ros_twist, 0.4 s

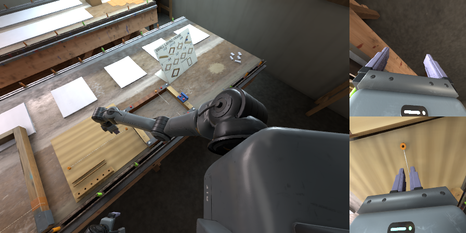R 596 -366 849, -1 0 -100, -73 68 0, 16. L 464 128 783, 0 0 -100, 0 100 0, 94. Base. Head -83 60. Camera 168 -66 1653, 6 -49 -87, -99 -12 0

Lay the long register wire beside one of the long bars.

right_twist: {linear: {x: 0.008, y: 0.002, z: -0.025}, angular: {x: 0.01, y: 0.01, z: 0.02}}
right_gripper: {position: 0.016}
left_twist: {linear: {x: 0.000, y: 0.000, z: 0.000}, angular: {x: 0.00, y: 0.00, z: 0.00}}
left_gripper: {position: 0.094}
cmd_vel: {linear: {x: 0.000, y: 0.000}, angular: {z: 0.000}}
head: {pan: 0.00, tilt: 0.00}
